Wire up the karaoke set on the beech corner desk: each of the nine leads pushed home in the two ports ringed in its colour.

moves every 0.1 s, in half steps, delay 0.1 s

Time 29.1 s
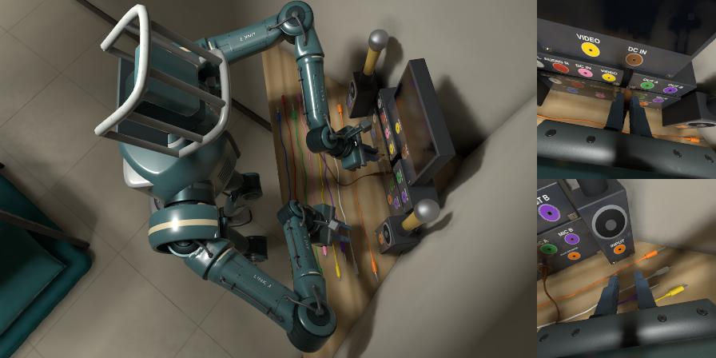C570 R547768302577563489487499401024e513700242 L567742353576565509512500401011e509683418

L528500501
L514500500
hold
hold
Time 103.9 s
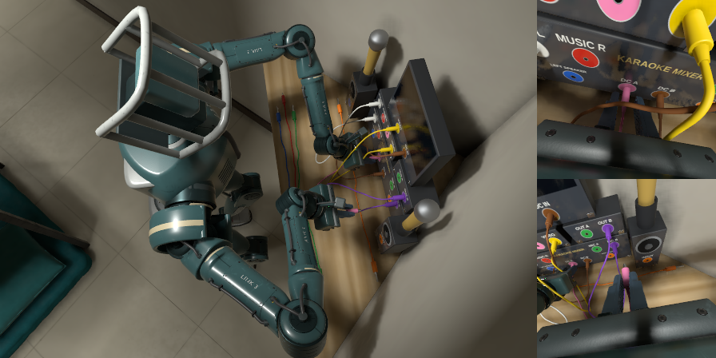C570 R546746313575565509513499401010e509679240 L572784371576565510513500401024e509705423

L438428499500494498500e494448517
R501500506 L437418501500494498500
R502502516 L441412503500494500500
R502506536 L443416507500492500500
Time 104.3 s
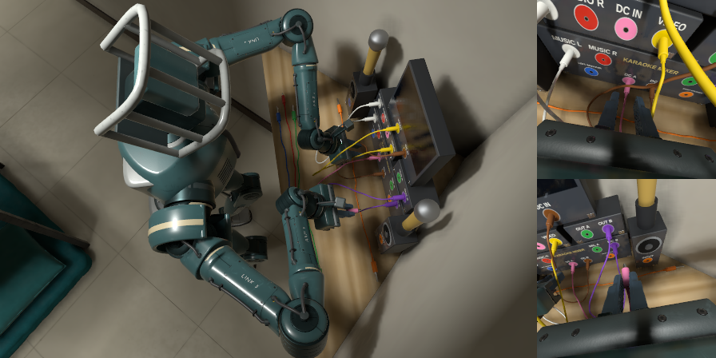C570 R546745314575565509513499401010e509678241 L560769371576564512516500401024e507695427

R503504557 L446418514500492500500
R501504577 L452432529502492500500
R497502592 L460448548502492500500
R494502604 L468470569500492498500
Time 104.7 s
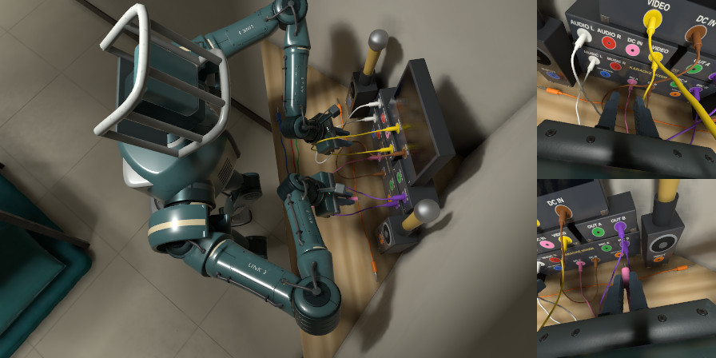C570 R547746324575565509512499401010e516679253 L549753374575564516521500402024e504685432

R491502608 L474484586500494498500
R491502608e519506609 L478496598500494500500e434492581
R491500606e510506606 L480502602500492500500e426498584
R496500602502498500500e505512595 L480508602500492498500
